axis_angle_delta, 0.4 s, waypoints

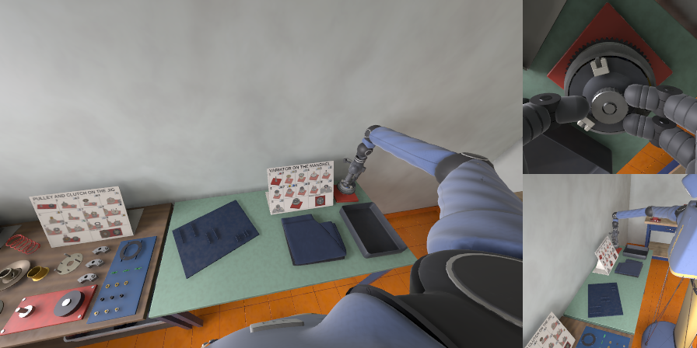R 726 -811 902, -1 -1 -100, 44 -90 0, 31, tips 0 -31 159, 15 22 161, -15 24 161. Base. Camera 136 -35 1735, 69 -21 -69, -29 -96 -1

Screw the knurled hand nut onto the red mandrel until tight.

position: 0.1 0.1 0.0; rotation: 0.01 0.01 1.00 47.0; gripper: 3.3; thumb: 0.0 0.1 0.0; index: 0.0 0.4 0.0; middle: 0.0 0.3 0.0
base: 0.0 0.0 0.0
